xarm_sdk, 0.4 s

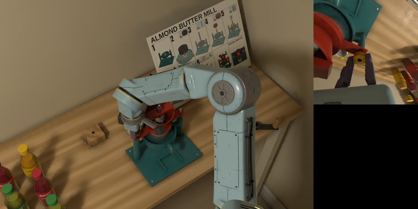R 513 2 974, -1 -1 -100, -64 77 0, 27. Base. Camera -136 358 2062, 51 -35 -79, -55 -83 1
arm.set_servo_cartesian([512.9, 2.4, 974.3, -179.9, -0.6, -140.0])
arm.set_gripper_position(313)
base.move(0.0, 0.0, 0.0)

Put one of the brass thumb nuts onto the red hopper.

arm.set_servo_cartesian([512.9, 2.4, 970.3, -179.8, -0.6, -140.0])
arm.set_gripper_position(5)
base.move(0.0, 0.2, 0.0)
